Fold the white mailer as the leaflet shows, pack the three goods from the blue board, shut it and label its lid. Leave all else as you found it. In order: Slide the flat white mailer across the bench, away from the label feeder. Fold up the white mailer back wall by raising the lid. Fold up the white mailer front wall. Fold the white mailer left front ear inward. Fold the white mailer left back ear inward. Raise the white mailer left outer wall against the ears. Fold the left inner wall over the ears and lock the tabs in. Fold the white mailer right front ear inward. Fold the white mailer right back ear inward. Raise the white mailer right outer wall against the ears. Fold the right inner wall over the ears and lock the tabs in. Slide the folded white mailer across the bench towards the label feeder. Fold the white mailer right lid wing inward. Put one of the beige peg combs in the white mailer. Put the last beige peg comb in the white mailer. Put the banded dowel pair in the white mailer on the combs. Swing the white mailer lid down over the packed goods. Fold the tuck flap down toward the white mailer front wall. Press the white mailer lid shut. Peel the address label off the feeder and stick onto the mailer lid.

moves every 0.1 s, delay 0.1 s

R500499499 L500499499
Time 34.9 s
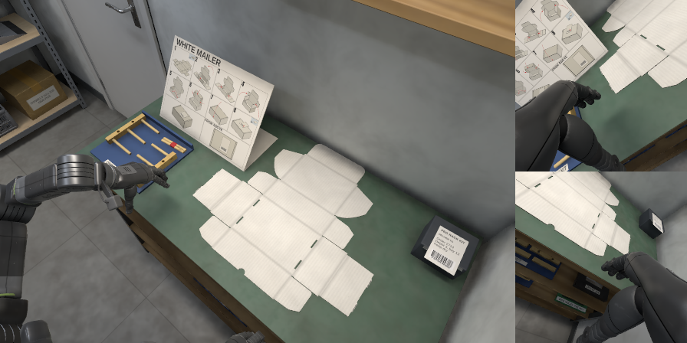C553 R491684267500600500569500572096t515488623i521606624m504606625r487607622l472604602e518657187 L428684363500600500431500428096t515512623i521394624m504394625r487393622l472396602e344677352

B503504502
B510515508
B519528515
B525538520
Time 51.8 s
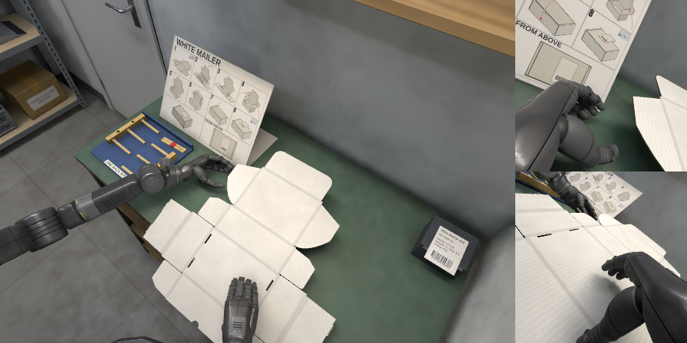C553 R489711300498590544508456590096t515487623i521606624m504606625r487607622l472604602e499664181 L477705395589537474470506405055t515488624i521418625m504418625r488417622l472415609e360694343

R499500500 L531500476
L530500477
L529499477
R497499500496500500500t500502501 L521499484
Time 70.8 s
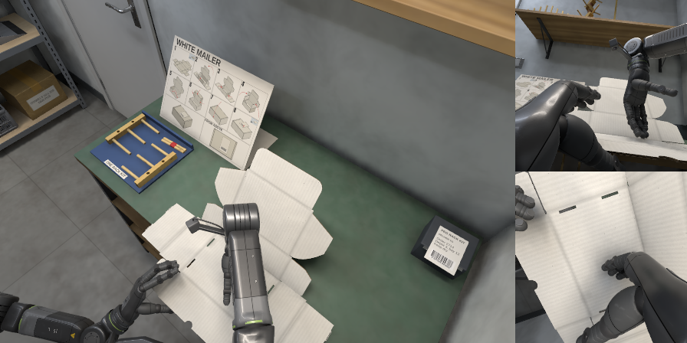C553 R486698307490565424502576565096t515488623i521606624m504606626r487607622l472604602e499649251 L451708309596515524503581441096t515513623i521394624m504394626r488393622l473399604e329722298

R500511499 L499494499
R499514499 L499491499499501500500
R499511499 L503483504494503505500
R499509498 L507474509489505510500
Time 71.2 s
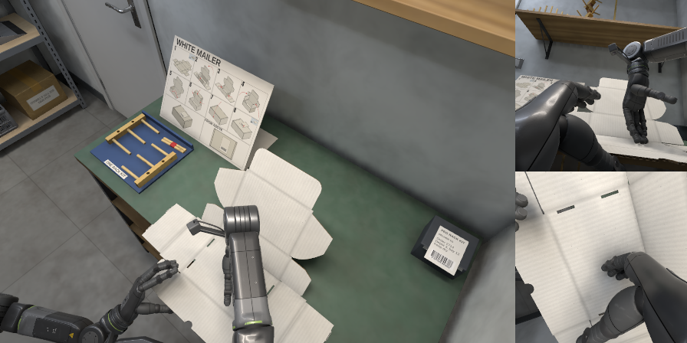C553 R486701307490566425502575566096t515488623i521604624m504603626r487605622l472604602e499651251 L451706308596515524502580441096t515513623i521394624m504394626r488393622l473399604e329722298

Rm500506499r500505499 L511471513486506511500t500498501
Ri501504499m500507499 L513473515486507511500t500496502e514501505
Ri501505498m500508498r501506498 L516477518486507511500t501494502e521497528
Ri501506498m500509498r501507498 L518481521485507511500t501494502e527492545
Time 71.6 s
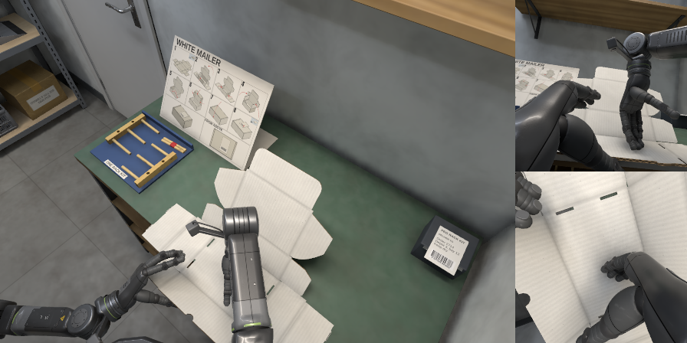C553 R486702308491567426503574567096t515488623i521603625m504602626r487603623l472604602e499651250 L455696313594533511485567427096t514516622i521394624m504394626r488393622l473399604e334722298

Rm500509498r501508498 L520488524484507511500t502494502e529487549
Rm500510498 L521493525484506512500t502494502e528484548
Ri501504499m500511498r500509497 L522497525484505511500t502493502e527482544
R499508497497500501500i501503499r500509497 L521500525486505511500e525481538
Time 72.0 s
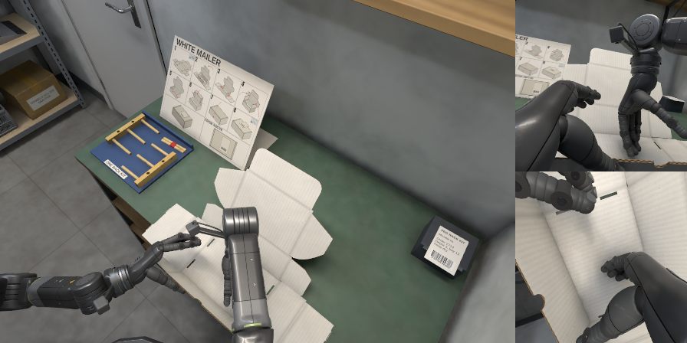C553 R486702307491567426503574567096t515488623i521603625m504603625r488604622l472604602e499651250 L462692320589545496471550418096t514515622i521394624m504394626r488393622l473398604e342718313

R499509495501500501500i501502499m499511498r500510497 L516501519490503508500e517486526
R499511492507500500500i501501499m499512498 Lt503492503
R499512489511500500500i501499500m499513498r500511497
R499512487512501500500i500497502m499514498 L501501501
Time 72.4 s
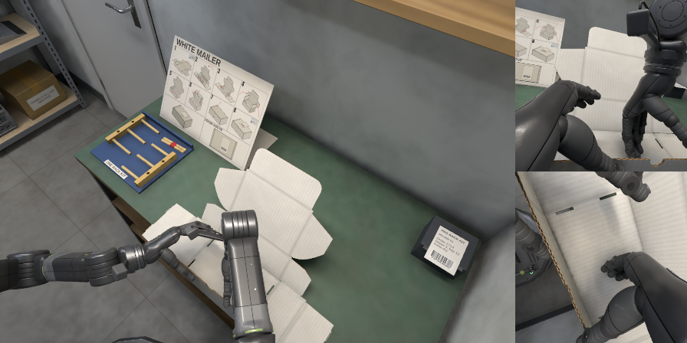C553 R486702307491571430504570571096t515488623i521603624m504602625r488604622l472604602e501651246 L467692326584553485463535414096t515514622i521394624m504394626r488393622l473398604e349713323

R499512487512501500500i500498501m499515498r500512496 Lt502492502
R499513488511501501500i500502500 L501501502
R499512490507500501500i500503499m499514498r500510496 L493504503499503501500
Ri500506498r500506498 L481507506498508503500
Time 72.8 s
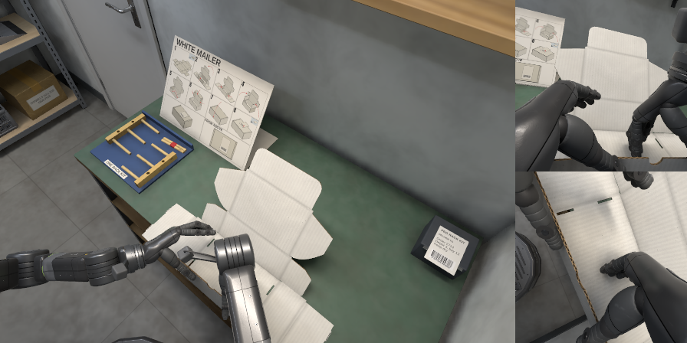C553 R485704304492585447506553584096t515488623i521600626m504605625r488610621l472604602e505654233 L467692326583553485463535414096t516511623i521394624m504394626r488393622l472398604e349712324

Rm499514498 L473510508498511505500t500496501
Rm499513499r500499500 L470511509497512505500
Rr500497501 L478509506498509503500t498500500
Rr501496501 L489504504t498504499
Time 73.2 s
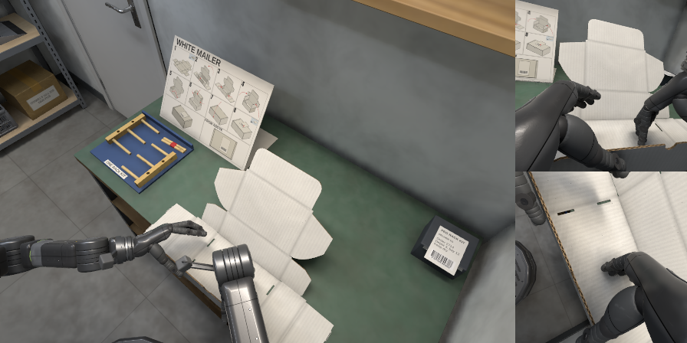C553 R485704303493587452506549587096t516486623i521605625m504606624r487615619l472604602e506654230 L458695328578557473450530419096t517507624i521394624m504394626r488393622l472398603e337707332

Rt499502501r500494502 Lt498505499
Rt499503501r500495502 Lt499505499
Rm500514498 L501501500499500501500
Rt499504501r500498501
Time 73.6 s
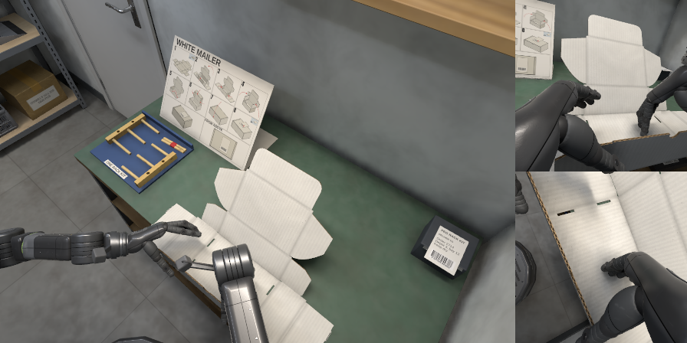C553 R485704303493587452506549587096t516485622i521605625m504606625r488609621l472604602e506654230 L455696328576557470447530421096t515511623i521394624m504394626r488393622l472398603e333705335

Rt498504501
R500510498t498504501 L500502504500503500500
R500509499494500502500m501514498 L496507515499510502500
R500509499492500502500t498503501 L493511526498516504500
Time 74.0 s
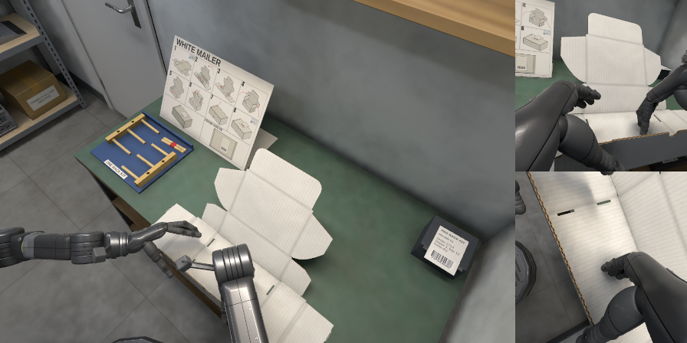C553 R485704303493587452506549587096t516488623i521605625m504606625r488607622l472604602e506654230 L455696328576557468445529421096t515512623i521394624m504394626r488393622l472398603e332704336

R500509499 L499510533497517504500
L509506532497513502500e503449538
Rm501515498 L520502524498507501500e517467525
L527500513
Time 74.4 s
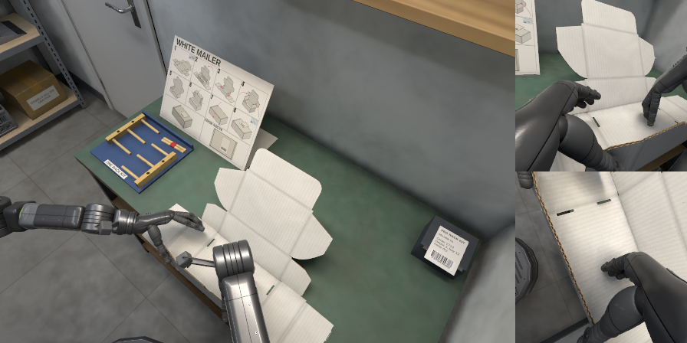C553 R485704303492586449506551586096t514488623i521605625m504605625r488607622l472604602e506654231 L454700338565559452429524433096t515513623i521394624m504394626r488393622l472398603e328686351

R500510497 L531500497t499497501
Rt501503501m501516498 L530500486
R500510497 L528501479t501494502
Rt501503501m501517497 L525501476t503495502
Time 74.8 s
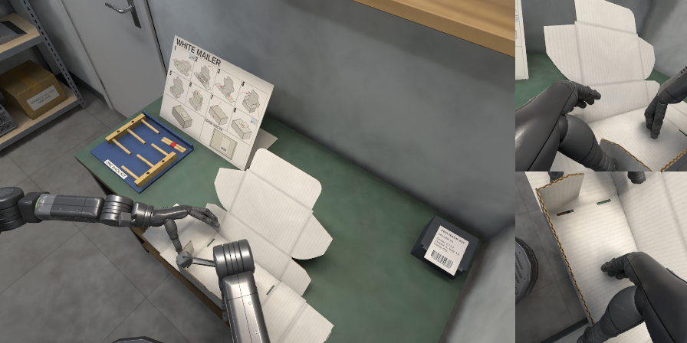C553 R485704304492586449506552585096t514488623i521605625m504605626r488607622l472604602e506654232 L465700339563559450428523435096t513514622i521394624m504394626r488393622l472398603e339685353

L521500475
Rm501518496 L512500481t504498501
L492500506t504500500
Rm500518496 L475501532t503501500
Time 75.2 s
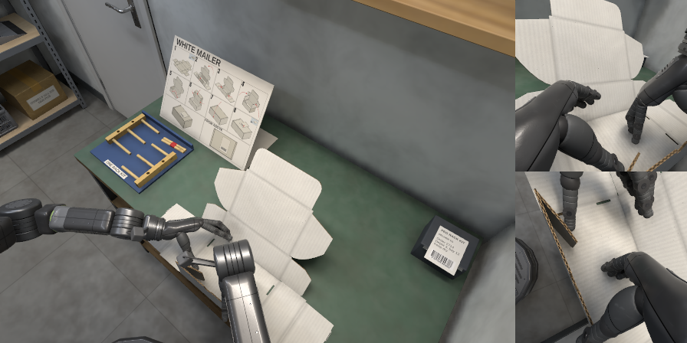C553 R485704303492586449506551586096t516488623i521605625m504605626r488607622l472604602e506654232 L473700330563559450428523435096t514509624i521394624m504394626r488393622l472397603e347691348

Rm500518496 L465500546t502502499e461467522
L466501546498498502500t500503499
L470502541495494506500t498502499
Rt499502500m500519495 L476505533492491510500
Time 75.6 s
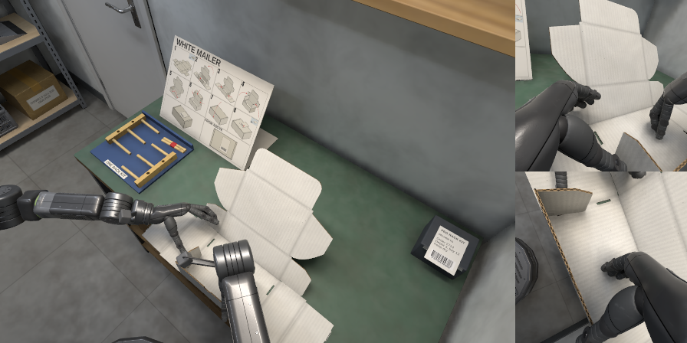C553 R485704303492586449506551586096t516488623i521605625m504605626r488607622l472604602e506654231 L461700345564559451428522434096t517510624i521394624m504394626r488393622l472397603e335681355

L480506526490489513500
L486506524490488513500
Rt498502500 L497505525490488512500
Rt498503501 L509504526491489511500
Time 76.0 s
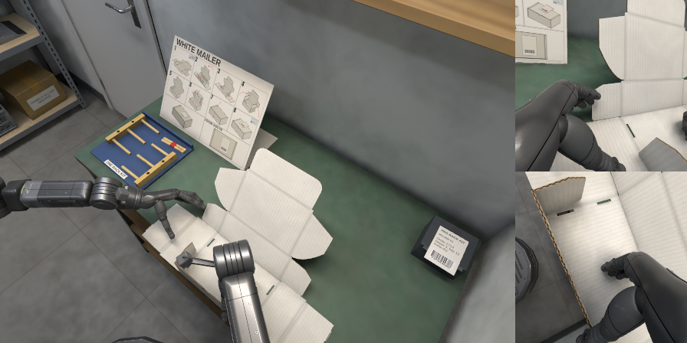C553 R485704303492586449506552585096t516489623i521605625m504606625r488607622l472604602e506654231 L452702356562563452437503423096t515512623i521394624m504394626r488393622l472397603e329677356

L522502525491490509500
Rm501519495 L529500518493492506500
Rt499504500 L530500502
Rm501520495 L525501486e523503498
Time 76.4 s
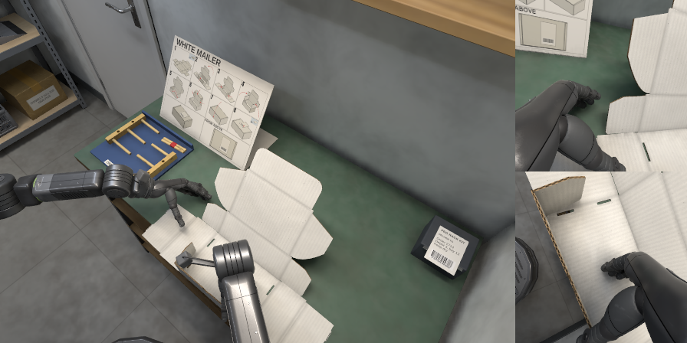C553 R485704303492586449506552585096t515488623i521605625m504606625r488607622l472604602e506654232 L458703365560564452448486416096t515512623i521394624m504394626r488393622l472397603e339676357

Rt499505501 L516502477501500499500e513504497
Rt498503501 L507500476501502498500e503506497
L493500477502503496500e488508497
L483500478503504495500
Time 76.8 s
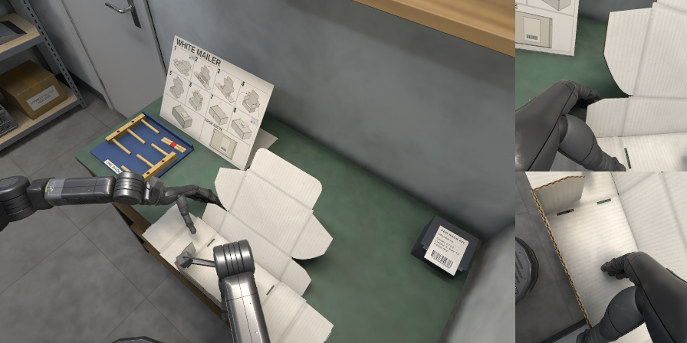C553 R485704303492586449506552585096t516490623i521605625m504606625r488607622l472604602e506654232 L465704358561564453449486415096t515512623i521394624m504394626r488393622l472397603e345677356

Rt498503500 L479500477503505494500
Rm501521496 L481500476503506493500
L487500476504506493500
L496500476504506494500
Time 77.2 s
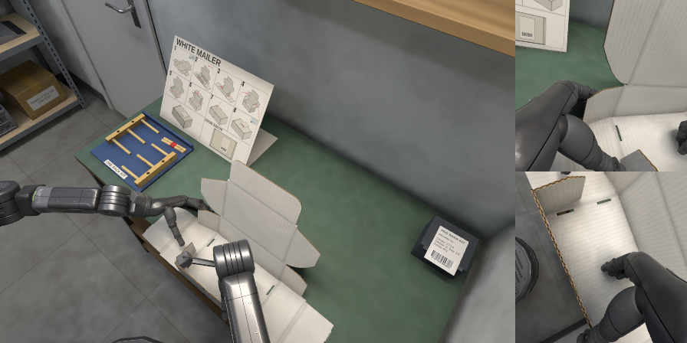C553 R485704303492585449506552585096t515491623i521605625m504606625r488607622l472604602e506654232 L458703349563561451443494418096t515512623i521393624m504394626r488393622l472397603e335681355

Rt498501500m501521495 L510499480
L521499483i500502501
Rt499501500 L526499484
L519499488i502504502
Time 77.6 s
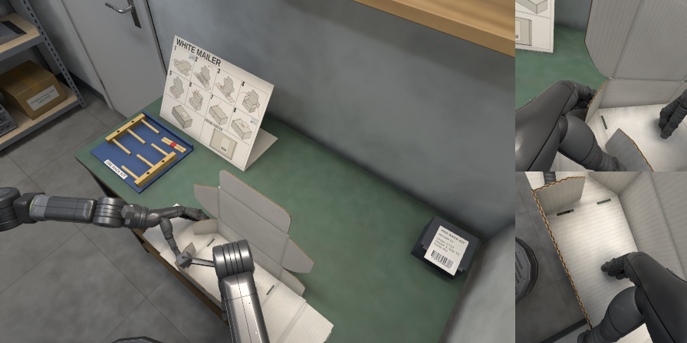C553 R485704303492586449506552585096t515491623i521605625m504606626r488607622l472604602e506654231 L460703341564559451439500421096t515512623i519392623m504394626r488393622l472397603e336685353

L495497500e493494503
L470495512t501501500i504507503e467484508
Rm503522494 L455493522i504505502e451476509
L452494524501501498500e448476504
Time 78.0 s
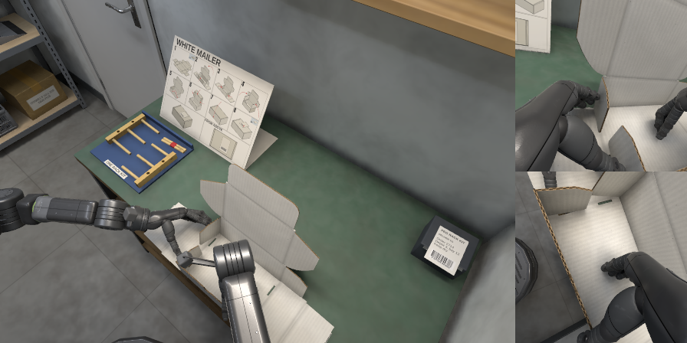C553 R486704303492586449507551586096t515491623i521605625m504606626r488607622l472604602e506654231 L458702341564559451439500421096t515512623i520396625m504394626r488393622l472397603e334684353

L456494521505500493500i500498499
L460495516509500488500i499496498
L467496509513500483500
L473497505516500480500
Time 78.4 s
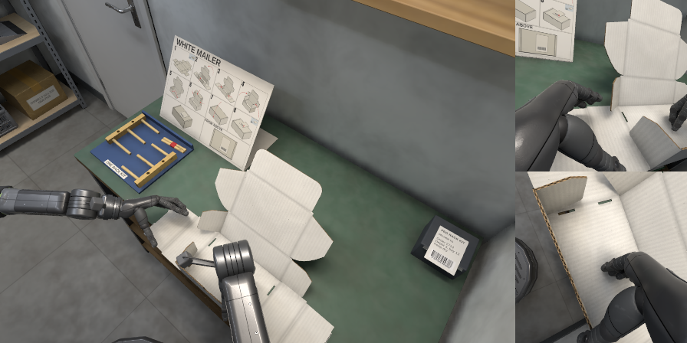C553 R486704303492586449507551586096t515491623i521605625m504607625r488607622l472604602e506654231 L440699349569556455439511421096t515513623i521399626m504394626r488393622l472397603e314677352

L477498502517500479500
L478498503518500478500
L478499503518499478500
L478500504517499479500
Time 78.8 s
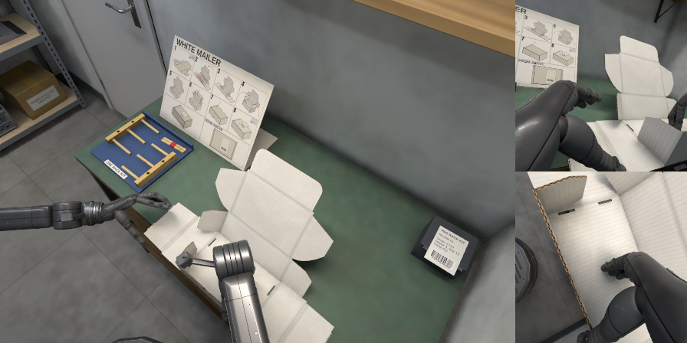C553 R486704303492586449507551586096t515491623i521605625m504607625r488607622l472604602e506654231 L430697351583544466447545428096t515513623i521399626m504394626r488393622l472397603e301687339

Rm503520494 L478500504516499479500
L481500504515499481500
L490500503509499488500
Rm504520495 L498500502
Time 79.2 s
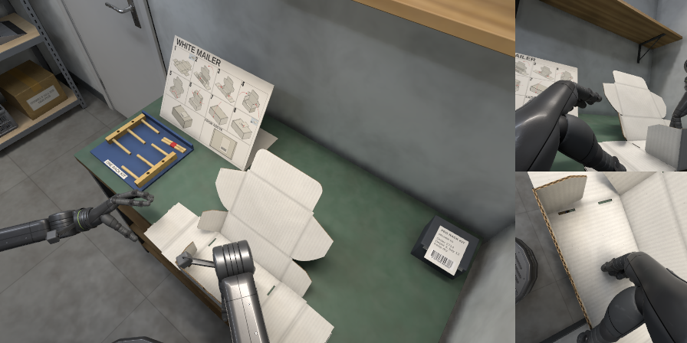C553 R485704303493586449507551585096t515491623i521605625m504607625r488607622l472604602e506654231 L421696352593526476465573442096t515513623i521399626m504394626r488393622l472397603e297698323

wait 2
Rm504519496
hold
L502501502
L503501502
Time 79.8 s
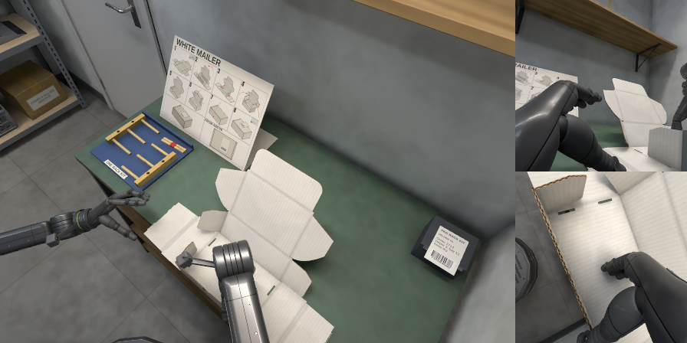C553 R486704303493586449507551585096t516491623i521605625m504607625r488607622l472604602e506654231 L420696352595522477468576444096t515513623i521399626m504394626r488393622l472397603e298700322

L503501502
Rm504519496
hold
hold
hold
Rm504518496
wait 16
Rm504517497
hold
hold
hold
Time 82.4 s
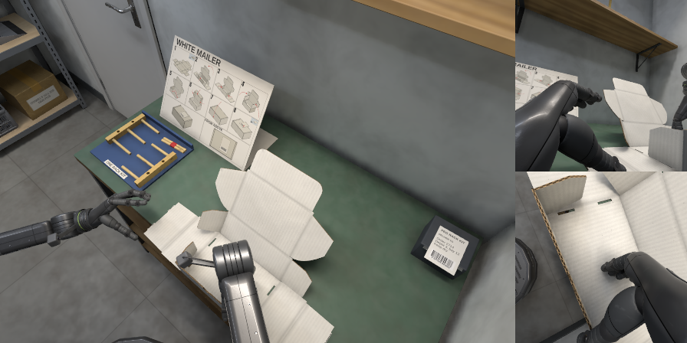C553 R486704303493586449507551586096t516491623i521605625m504606626r488607622l472604602e506654231 L421696353595523477468576444096t515513623i521399626m504394626r488393622l472397603e298700322

hold
Rm504518496
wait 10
Rm504518495
hold
hold
hold
hold
hold
hold
hold
Rm503517496
L502505501
R499510497497499503500m503517497 L504515501500501500500
L505524502
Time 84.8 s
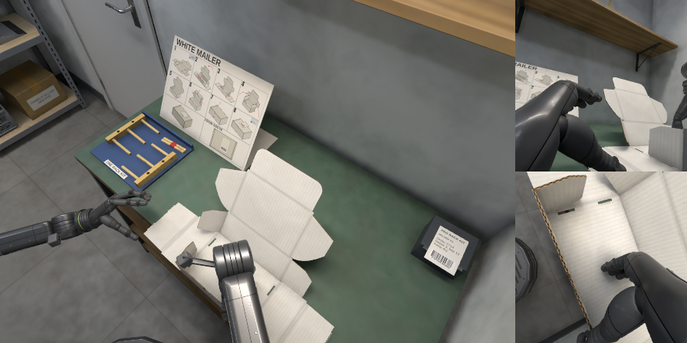C553 R486704303493586449507551585096t516491623i521605625m504607625r488607622l472604602e506654231 L421697353595523477468576444096t515513623i521399626m504394626r488393622l472397603e298700322

R499511497497499502500 L505527502500502500500
R499511497497499502500 L507524504
L511514507
L516504511
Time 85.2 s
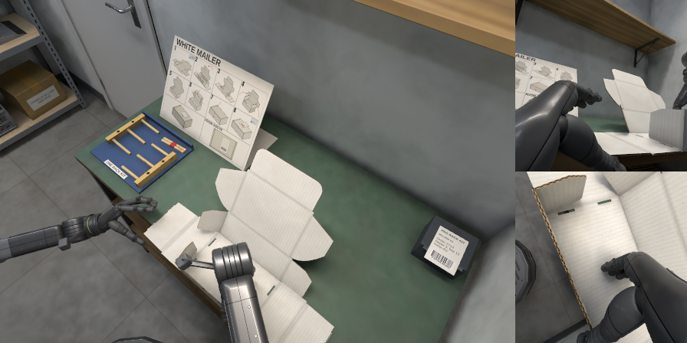C553 R486704303493587451507550586096t516491623i521605625m504607625r488607622l472604602e506654230 L423707354594522475467576444096t515513623i521399626m504394626r488393622l472397603e302703322

L518500513
L516495512498500501500
L514484510493501502500
L512473508489502504500
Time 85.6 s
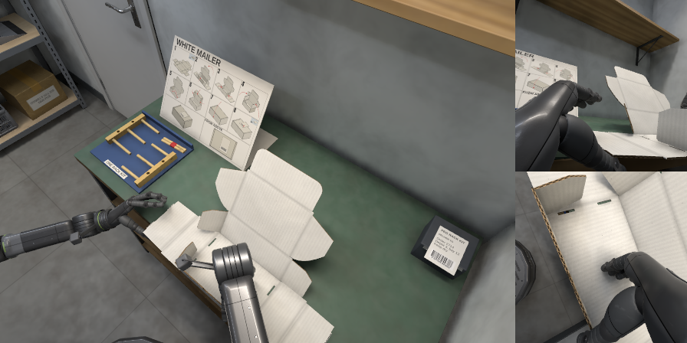C553 R486704303493587451507550587096t516491623i521605625m504607625r488607622l472604602e506654230 L429706358594522474466575443096t515513623i521399626m504394626r488393622l472397603e308704325

L512470508487502505500t500499501
L514473508486502506500
L519482507484502508500t500498501
L523489507482503509500
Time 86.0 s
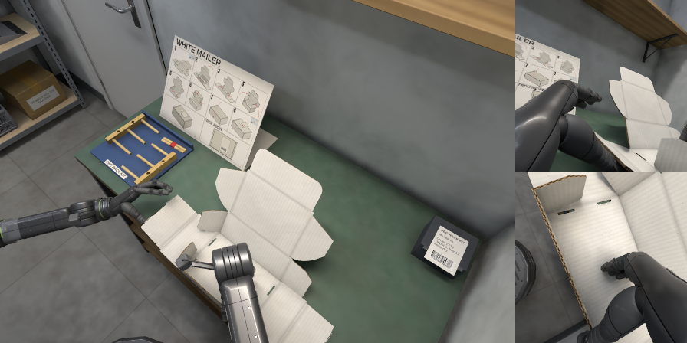C553 R486704303493587451507550587096t516491623i521605625m504607625r488607622l472604602e506654230 L434695361591523467460561432096t515513622i521399626m504394626r488393622l472397603e308697334

L525494507482503510500
Rm504516497 L525495508482503510500
L525495507482502510500t501498501
L524496506483502511500
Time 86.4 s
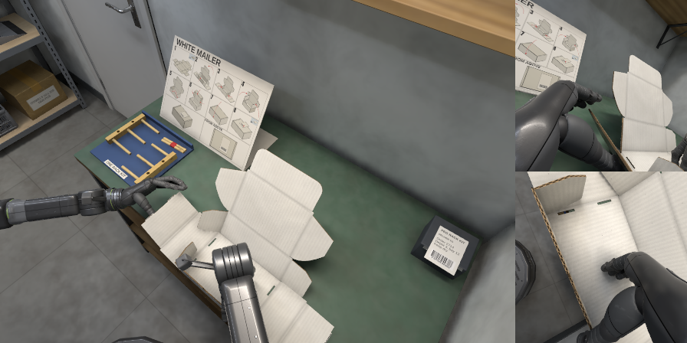C553 R486704303493587451507550587096t516491623i521605625m504607625r488607622l472604602e506654230 L443693363586525456450536421096t514513623i521399626m504394626r488393622l472397603e314687346

L523498504484503512500
Rt497502501 L521500503485504513500t502498501
Rm503516497 L519503501485505514500
L518505499486505515500
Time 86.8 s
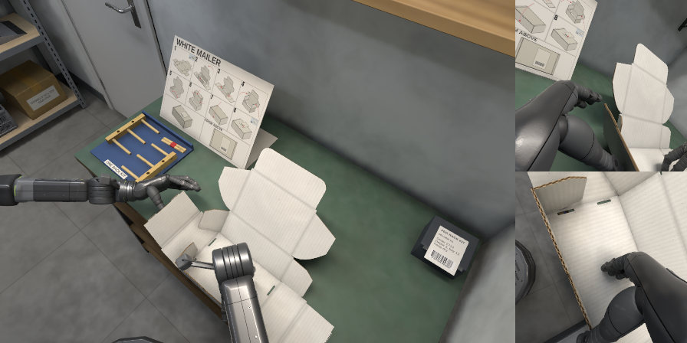C553 R486704303493587451507550587096t516489623i521605625m504606625r488607622l472604602e506654230 L452693364579528445441506419096t514512623i521399626m504394626r488393622l472397603e325666360

L517506499487505516500t502498501
L516507498488505516500
L516508499488505516500t502498501
L517508497488504515500
